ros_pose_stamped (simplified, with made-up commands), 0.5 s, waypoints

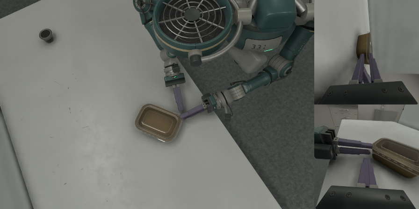R 277 -294 24, 91 16 -38, 17 -98 0, 0. L 321 -287 40, 35 -93 -14, 5 -13 99, 14. Camera 671 -319 1032, -38 -7 -92, 2 100 -8
right_pose: {position: {x: 0.2769, y: -0.2938, z: 0.0241}, orientation: {x: -0.827, y: -0.071, z: -0.556, w: 0.050}}
right_gripper: {position: 0.0000}
left_pose: {position: {x: 0.3213, y: -0.2866, z: 0.0397}, orientation: {x: 0.742, y: 0.135, z: 0.117, w: 0.646}}
left_gripper: {position: 0.0137}

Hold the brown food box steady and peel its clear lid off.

right_pose: {position: {x: 0.2771, y: -0.2937, z: 0.0241}, orientation: {x: -0.827, y: -0.071, z: -0.556, w: 0.050}}
left_pose: {position: {x: 0.3216, y: -0.2878, z: 0.0446}, orientation: {x: 0.731, y: 0.133, z: 0.119, w: 0.658}}
left_gripper: {position: 0.0000}
